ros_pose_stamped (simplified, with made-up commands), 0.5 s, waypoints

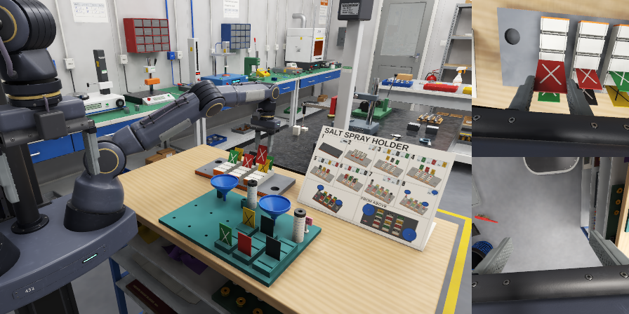R 375 -29 381, 0 0 -100, 0 100 0, 110. L 207 777 155, 1 -8 -100, -100 -8 0, 44. Base. Camera 869 -176 601, -60 70 -39, 76 65 0
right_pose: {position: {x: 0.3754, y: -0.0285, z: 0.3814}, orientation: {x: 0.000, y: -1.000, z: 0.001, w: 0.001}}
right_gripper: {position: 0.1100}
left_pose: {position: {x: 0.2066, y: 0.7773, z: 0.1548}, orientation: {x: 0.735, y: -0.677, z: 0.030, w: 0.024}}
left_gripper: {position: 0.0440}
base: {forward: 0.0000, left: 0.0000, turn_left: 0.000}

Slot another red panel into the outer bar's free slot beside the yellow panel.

right_pose: {position: {x: 0.3760, y: -0.0296, z: 0.3812}, orientation: {x: 0.000, y: -1.000, z: 0.000, w: 0.000}}
left_pose: {position: {x: 0.2037, y: 0.7674, z: 0.1165}, orientation: {x: 0.735, y: -0.677, z: 0.031, w: 0.025}}
left_gripper: {position: 0.0340}
base: {forward: 0.0000, left: 0.0001, turn_left: 0.000}
